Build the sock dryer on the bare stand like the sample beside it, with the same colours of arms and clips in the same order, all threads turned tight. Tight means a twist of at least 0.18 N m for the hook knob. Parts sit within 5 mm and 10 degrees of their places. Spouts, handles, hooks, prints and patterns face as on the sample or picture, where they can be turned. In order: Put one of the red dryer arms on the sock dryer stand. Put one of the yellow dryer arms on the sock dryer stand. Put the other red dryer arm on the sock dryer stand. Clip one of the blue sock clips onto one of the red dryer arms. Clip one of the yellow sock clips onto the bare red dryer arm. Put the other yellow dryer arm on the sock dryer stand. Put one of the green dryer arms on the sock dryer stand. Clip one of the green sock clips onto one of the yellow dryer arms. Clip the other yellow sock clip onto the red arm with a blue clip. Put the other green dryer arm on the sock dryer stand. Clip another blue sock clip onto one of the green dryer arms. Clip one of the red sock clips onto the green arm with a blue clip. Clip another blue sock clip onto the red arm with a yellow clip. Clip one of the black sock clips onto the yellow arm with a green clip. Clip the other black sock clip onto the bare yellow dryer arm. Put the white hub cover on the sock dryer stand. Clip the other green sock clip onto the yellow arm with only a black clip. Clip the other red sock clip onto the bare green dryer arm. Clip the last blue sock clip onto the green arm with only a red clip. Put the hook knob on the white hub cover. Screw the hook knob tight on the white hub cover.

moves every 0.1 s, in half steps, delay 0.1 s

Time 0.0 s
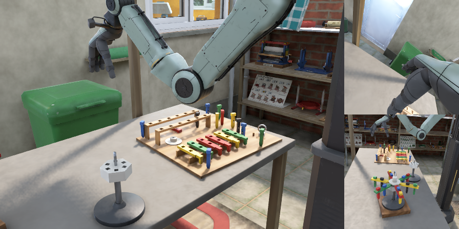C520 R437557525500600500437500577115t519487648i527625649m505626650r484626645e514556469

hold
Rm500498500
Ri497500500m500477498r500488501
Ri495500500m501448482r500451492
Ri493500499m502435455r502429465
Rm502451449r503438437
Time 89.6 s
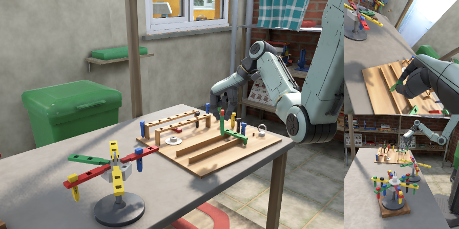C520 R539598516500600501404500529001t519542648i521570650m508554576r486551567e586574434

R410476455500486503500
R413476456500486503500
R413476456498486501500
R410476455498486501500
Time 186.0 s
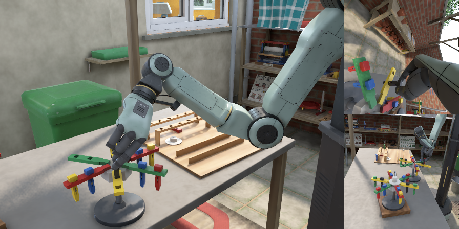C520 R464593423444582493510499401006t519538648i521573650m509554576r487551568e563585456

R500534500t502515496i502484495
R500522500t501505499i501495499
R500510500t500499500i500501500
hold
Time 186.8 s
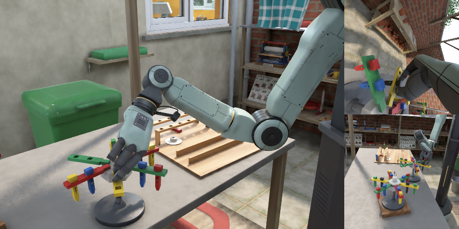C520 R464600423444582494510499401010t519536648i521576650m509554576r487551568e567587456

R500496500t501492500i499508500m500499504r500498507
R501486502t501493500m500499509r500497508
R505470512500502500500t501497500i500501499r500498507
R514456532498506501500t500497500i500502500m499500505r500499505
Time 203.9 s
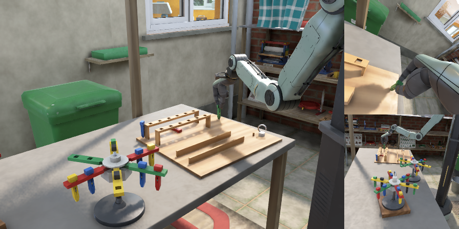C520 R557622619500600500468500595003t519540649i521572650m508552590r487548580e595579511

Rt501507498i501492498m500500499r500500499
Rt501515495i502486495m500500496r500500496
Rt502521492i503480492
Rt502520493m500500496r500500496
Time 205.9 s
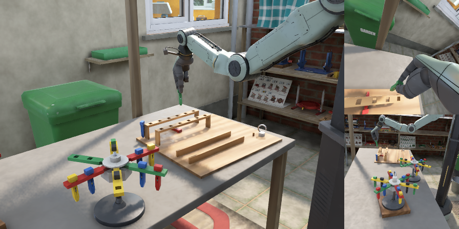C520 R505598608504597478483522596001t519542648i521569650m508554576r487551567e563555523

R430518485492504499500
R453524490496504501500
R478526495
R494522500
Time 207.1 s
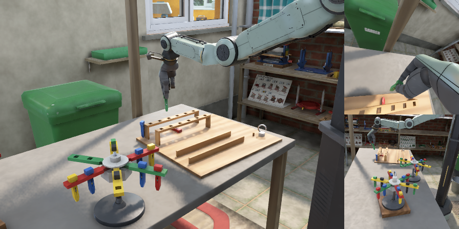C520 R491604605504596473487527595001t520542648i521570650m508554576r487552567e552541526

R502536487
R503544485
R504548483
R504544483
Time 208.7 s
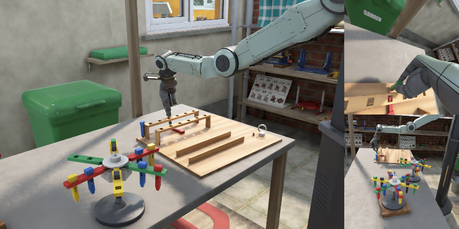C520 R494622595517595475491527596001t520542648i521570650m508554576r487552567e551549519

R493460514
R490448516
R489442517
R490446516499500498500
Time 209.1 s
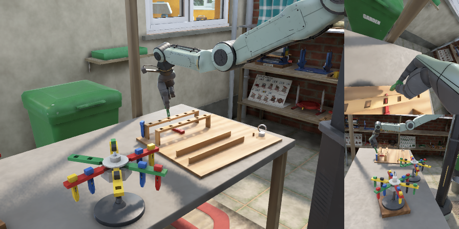C520 R492613598517595475491527596001t520542648i521570650m508554576r487552567e549545521

R492458512
R495472510
R498486504
hold
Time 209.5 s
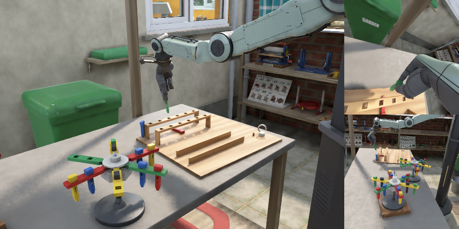C520 R491604600517595474491528596001t520542648i521570650m508554576r487552567e547537524

hold
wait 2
R500486500500498500500
R500474497502494499500
R505472490503484497500
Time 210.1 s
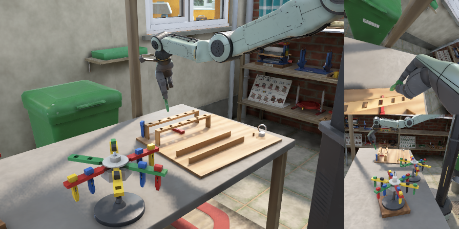C520 R491601600518595475489527596001t520542648i521570650m508554576r487552567e547538523

R508476485505474496500
R510484484505470493500
R510494481506466492500
R510500481508464494500
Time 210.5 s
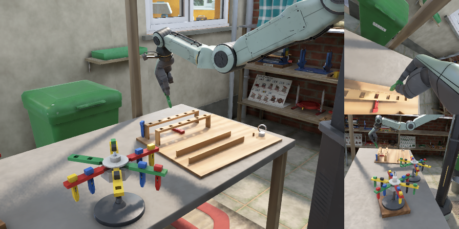C520 R493598597526595483472524593001t520542648i521570650m508554576r487552567e549546520

R511502483508466494500t503520493i504480492
R513502481508466494500
R513502481507466496500
R513502481507466496500
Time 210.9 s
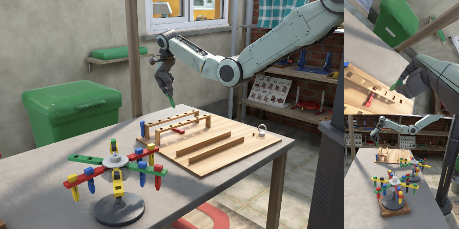C520 R495598594533594497448520583001t520542648i523570650m508554576r487552567e553557514

R513500481509466495500
R512502480509466498500
R513502481509466498500
R514502483509466498500
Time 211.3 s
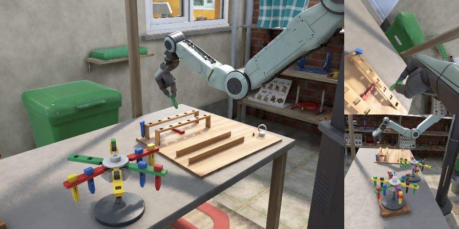C520 R498598590533593515426516565001t520542648i523570650m508554576r487552567e561568507

R514502483509466498500
R513502481507466499500
R513502481508466501500
R516502481508466501500
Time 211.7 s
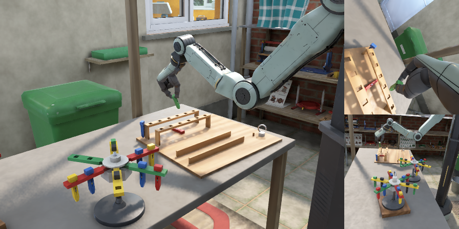C520 R501598587529591529413513547001t520542648i523570650m508554576r487552567e566573503

R516502481508466501500
R516500484508466501500
R516502484507466502500
R516502481507466502500
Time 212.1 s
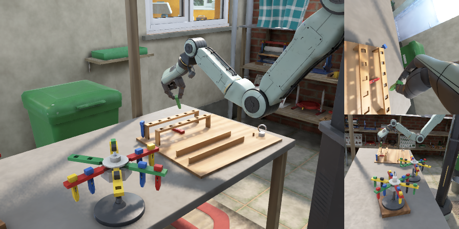C520 R504598583518589542403509522001t520542648i523570650m508554576r487552567e573579498

R517502483508466504500
R516502484507466505500
R516504484507466505500
R516502484507466505500
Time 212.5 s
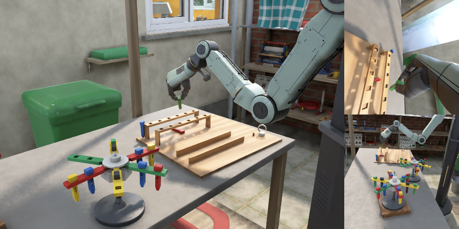C520 R506599580503586551400506496001t520542648i523570650m508554576r487552567e580584495

R518502485507466505500
R517502486505466506500
R517504486505466506500
R515500487505466506500
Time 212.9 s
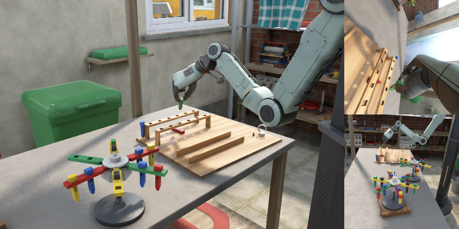C520 R509599576485583554405503470001t520542648i523570650m508554576r487552567e586586493

R517502486505464506500t505520493
R517504486505466506500
R517508489504466507500
R515518490502468506500
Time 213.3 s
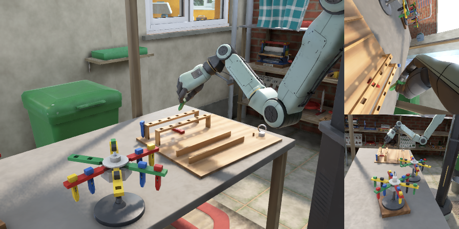C520 R512600572464579550418499443001t521542649i523570650m508554576r487552567e591587494

R514526491502472506500
R508530494501482504500
R503528497500492500500
R502518499
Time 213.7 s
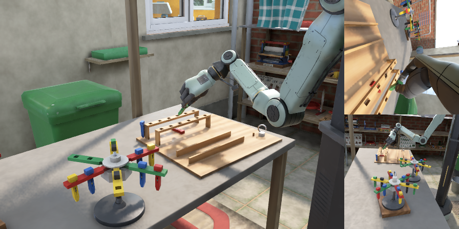C520 R514605571455577546427498431001t521542649i523570650m508554576r487552567e592587495

R500506500500498500500
R500500500
hold
hold
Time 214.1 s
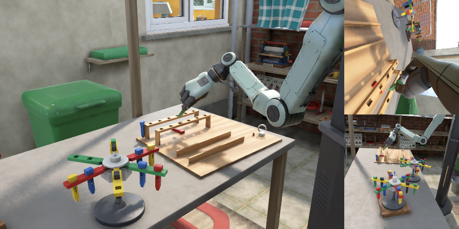C520 R514607571454577545428498430001t521542649i523570650m508554576r487552567e592587495

R495512504498504501500
R491526508498504504500
R486538512500504506500
R484544516502502506500
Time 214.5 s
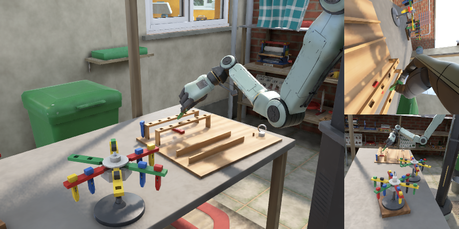C520 R512612572454576545427496432001t521542649i523570650m508554576r487552567e593587494

R483542517504502505500
R481538518507502505500
R481532518507500505500
R483526517505500506500
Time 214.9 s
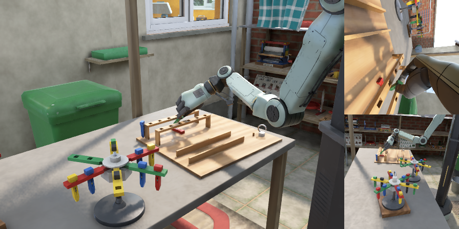C520 R508620577451573549426496432001t521542649i523570650m508554576r487552567e592587495

R486520514505500506500
R489516512
R491512511504500502500
R492510506
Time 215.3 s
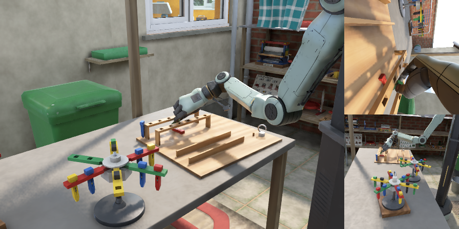C520 R505624580449570550426495432001t521542649i523570650m508554576r487552567e591586496

hold
hold
R503498497496500498500
R505494496492500494500
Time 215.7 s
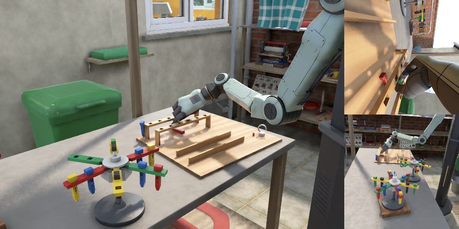C520 R504625580449570551427496432001t521542649i523570650m508554576r487552567e591586497

R503492497487500488500
R503490497483500483500
R502490499482500481500
R500490500482500481500
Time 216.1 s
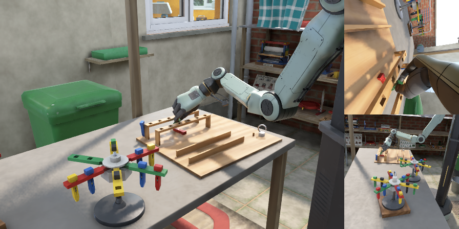C520 R506623579456579543426496433001t521542649i523570650m508554576r487552567e588584500

R500490500482500481500
R500492500482500481500
R498494501480500480500
R497494503479500481500
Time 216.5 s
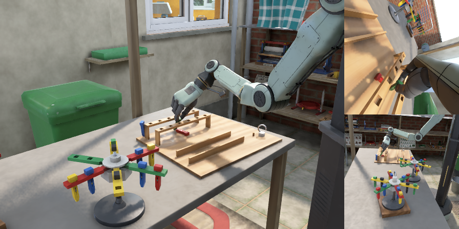C520 R506622578468590531425496433001t521542649i523570650m508554576r487552567e584578508

R497494503480500483500
R497496503483500483500
R498496504482500481500
R498496501482500481500
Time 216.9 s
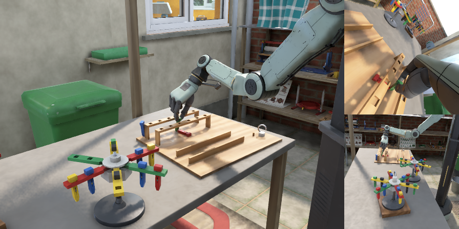C520 R506621578483597514425497434001t521542649i523570650m508554576r487552567e576567519

R498498501487500488500
R500498500491500492500
R500488500
R500476500499500498500
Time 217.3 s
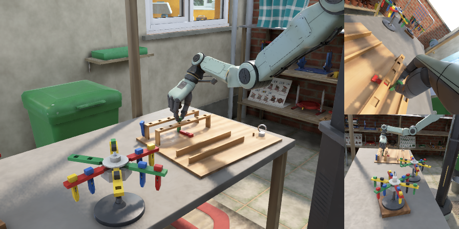C520 R506621578490599507425497434001t521542649i523570650m508554576r487552567e573562523

R500462500
R500448500
R500442500
R500444500
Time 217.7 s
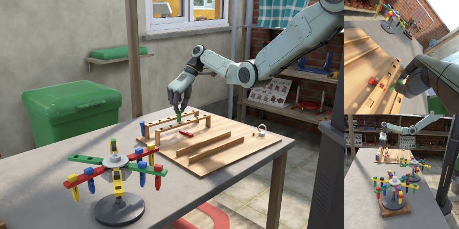C520 R506611578490599507425497434001t521542649i523570650m508554576r487552567e573561523

R500456500
R500472500
R500486500
hold
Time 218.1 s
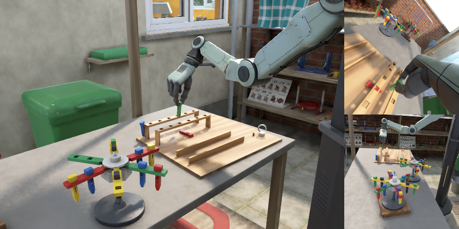C520 R506603578490599507425497434001t521542649i523570650m508554576r487552567e572560524

hold
hold
hold
R499486496
R497472487
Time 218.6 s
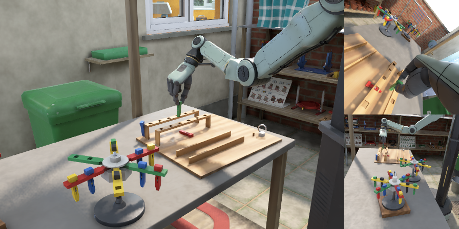C520 R506602578490599507425497434001t521542649i523570650m508554576r487552567e572560524

R491464461500504500500
R484462435499506498500
R482466413499508498500
R477474402499510498500
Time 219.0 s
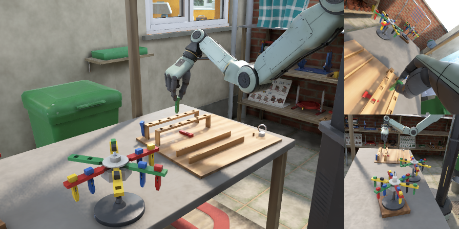C520 R503594568491599507423498437001t521542649i523570650m508554576r487552567e572565519

R476480397497510500500
R476484397497508500500
R477486399496508498500
R477484399496510498500
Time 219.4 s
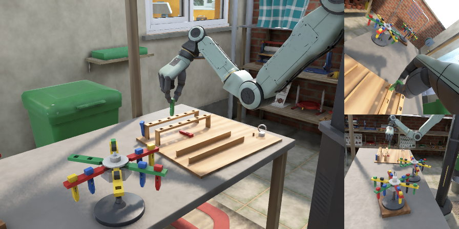C520 R497589542492599507418498443001t521542649i523570650m508554576r487552567e571576503

R477484399497510500500
R476484397497510500500
R476484397497508500500
R476484400499508498500
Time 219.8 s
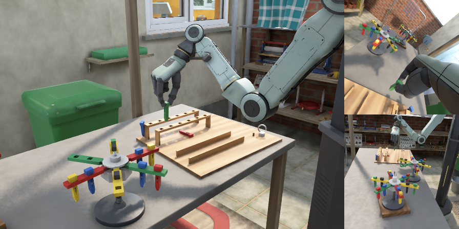C520 R492586522493600507414498450001t521542649i523570650m508554576r487552567e571581493

R476484400497510500500
R476484397496510498500
R477482399497508500500
R477484399497508500500
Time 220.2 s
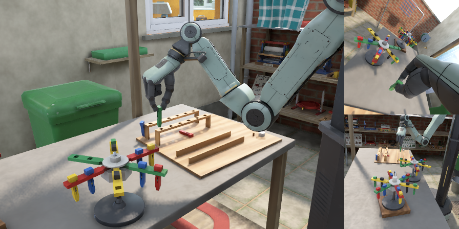C520 R486582497495600506410498457001t521542649i523570650m508554576r487552567e568584480

R476484400497510500500
R476482400497510500500
R477484399497510500500
R476484397498510501500
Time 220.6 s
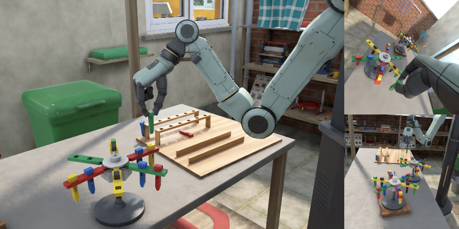C520 R481579477496600505407498463001t521542649i523570650m508554576r487552567e566585472

R477482399498508501500
R476482400497508500500
R476484400497510500500
R477486399497510500500
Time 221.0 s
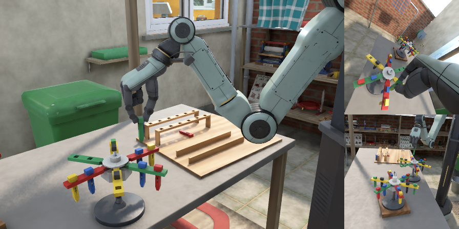C520 R475575451497600504404498471001t521542649i523570650m508554576r487552567e560583459

R477486399497508500500
R476490397498508501500
R477500399498510501500
R477508402497510500500
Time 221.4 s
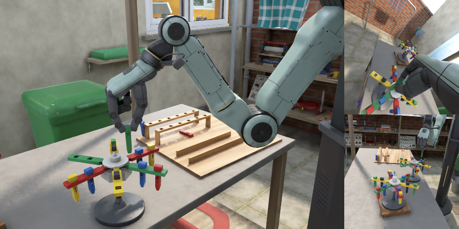C520 R469573428497600503402498478001t521542649i523570650m508554576r487552567e555580447

R480526415497508500500
R485542432498506501500
R492542462
R498534488
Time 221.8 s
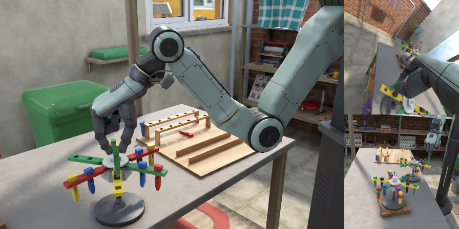C520 R465579413498600503401499483001t521542649i523570650m508554576r487552567e556580440

R500518500
R501506502
hold
hold
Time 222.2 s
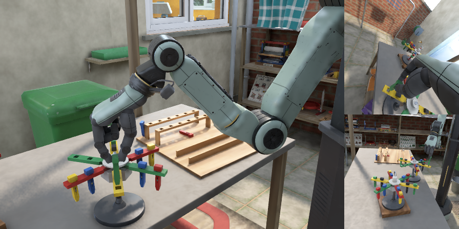C520 R465583413497600502401498483001t521542649i523570650m508554576r487552567e559581440

hold
R501508502
R501516502
R501520502
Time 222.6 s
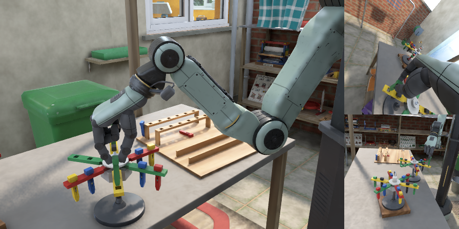C520 R465584413497600502401498483001t521542649i523570650m508554576r487552567e559582440

R501520502
R500526500
R500532500
R500540500
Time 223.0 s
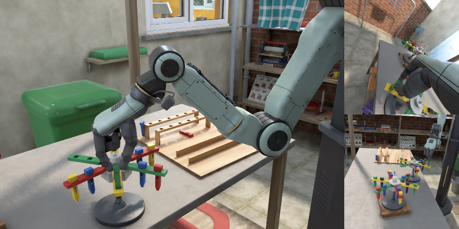C520 R465590413497600502401498483001t521542649i523570650m508554576r487552567e562583441

R500546500
R500540500
R500530500t502516495i501485495
R500520500t501505499i500495499
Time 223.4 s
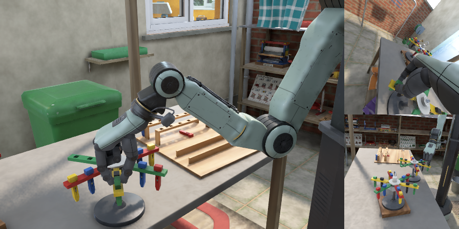C520 R465599413498600502401498483001t521542649i523570650m508554576r487552567e566586443

R500510500t500499500i500501500
hold
Rt500499500
Ri500501500
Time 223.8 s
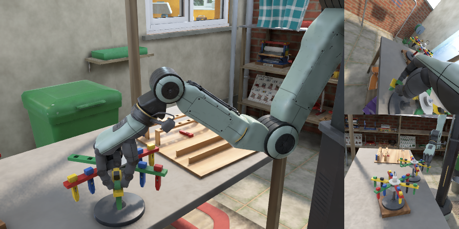C520 R465601413497600502401498483004t521540649i523572651m508554576r487552567e567586443

Rt500497500i500503500
Rt500495499i499506499m500499504r500499503
Rt499495499i498505499m500498508r500499506
R501496502500498500500t499497500i498503500m500498509r500499506
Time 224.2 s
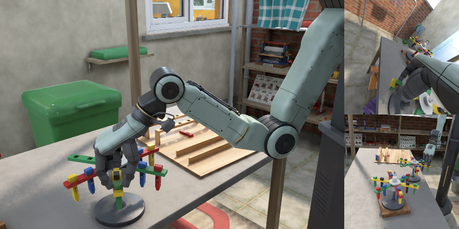C520 R465601413497600502401498483008t521536648i523575650m508553578r487551569e567586443

R501484502m500500507r500499507
R502470509t499497500i499503500m500501506r500499506
R510458531506496500500t499497500m500500503r500498505
R521456556510494502500m500500503
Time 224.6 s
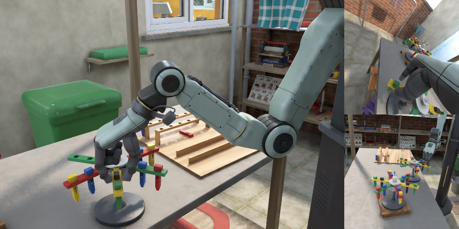C520 R466596415497600503402498482013t520533648i521579650m508552587r487550577e566586443

R529468578513492502500r500499502
R533482592515490503500
R533494595515490503500
R533502595515490503500
